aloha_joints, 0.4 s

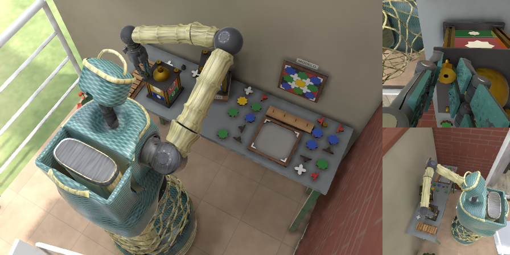R joints 118 7 81 115 -59 -85 -150, 450 163 202, -8 -21 -97, 94 -33 0, 20. Torso joints 617. Base. Camera -401 -694 1678, 40 29 -87, 49 -87 -6
[2.059, 0.125, 1.410, 2.005, -1.038, -1.491, -2.616, 0.18, 0.617, 0.000, 0.000, 0.000]

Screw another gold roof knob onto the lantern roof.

[2.037, 0.118, 1.395, 2.012, -1.065, -1.478, -2.613, 0.10, 0.618, 0.000, 0.000, 0.000]
